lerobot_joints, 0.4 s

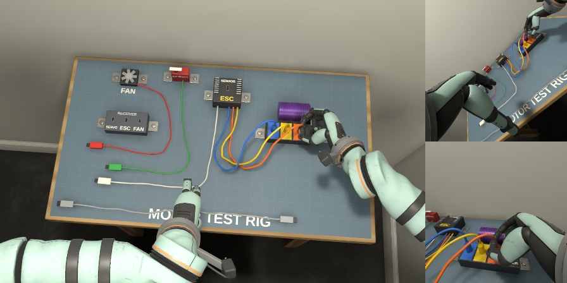R joints 96 75 -75 100 -123 37 -94, 685 -161 57, 20 70 -69, 97 -26 2, 0, tips 15 31 90, 16 43 92, 5 37 54. L joints 142 61 -86 122 121 -100 123, 472 54 157, 0 0 -100, -100 0 0, 81, tips 13 10 103, 18 -89 104, 3 -90 105. Torso joints 111. Base. Camera 343 9 979, 31 1 -95, 3 -100 -1
{"right_j1.pos": 96.1, "right_j2.pos": 74.6, "right_j3.pos": -74.7, "right_j4.pos": 99.6, "right_j5.pos": -123.2, "right_j6.pos": 36.9, "right_j7.pos": -94.2, "right_grip.pos": 0, "right_thumb_x.pos": 15.2, "right_thumb_y.pos": 31.4, "right_thumb_z.pos": 90.3, "right_index_x.pos": 16.2, "right_index_y.pos": 43.1, "right_index_z.pos": 91.8, "right_middle_x.pos": 5.1, "right_middle_y.pos": 36.9, "right_middle_z.pos": 54.3, "left_j1.pos": 142.1, "left_j2.pos": 60.6, "left_j3.pos": -85.6, "left_j4.pos": 121.7, "left_j5.pos": 120.8, "left_j6.pos": -100.3, "left_j7.pos": 123.3, "left_grip.pos": 100, "left_thumb_x.pos": 12.7, "left_thumb_y.pos": 10.3, "left_thumb_z.pos": 103.3, "left_index_x.pos": 17.8, "left_index_y.pos": -89.0, "left_index_z.pos": 104.3, "left_middle_x.pos": 3.4, "left_middle_y.pos": -89.5, "left_middle_z.pos": 105.2, "t1.pos": 110.8, "forward.pos": 0.0, "left.pos": 0.0, "turn_left.pos": 0.0}

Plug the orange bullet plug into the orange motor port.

{"right_j1.pos": 95.5, "right_j2.pos": 73.8, "right_j3.pos": -74.8, "right_j4.pos": 98.7, "right_j5.pos": -123.6, "right_j6.pos": 36.2, "right_j7.pos": -94.0, "right_grip.pos": 0, "right_thumb_x.pos": 16.1, "right_thumb_y.pos": 41.8, "right_thumb_z.pos": 85.1, "right_index_x.pos": 18.4, "right_index_y.pos": 33.6, "right_index_z.pos": 85.8, "right_middle_x.pos": 5.1, "right_middle_y.pos": 37.9, "right_middle_z.pos": 52.3, "left_j1.pos": 142.0, "left_j2.pos": 60.5, "left_j3.pos": -85.6, "left_j4.pos": 121.5, "left_j5.pos": 120.8, "left_j6.pos": -100.3, "left_j7.pos": 123.2, "left_grip.pos": 100, "left_thumb_x.pos": 12.7, "left_thumb_y.pos": 10.3, "left_thumb_z.pos": 103.3, "left_index_x.pos": 17.8, "left_index_y.pos": -89.0, "left_index_z.pos": 104.3, "left_middle_x.pos": 3.4, "left_middle_y.pos": -89.5, "left_middle_z.pos": 105.2, "t1.pos": 110.5, "forward.pos": 0.1, "left.pos": 0.0, "turn_left.pos": 0.0}
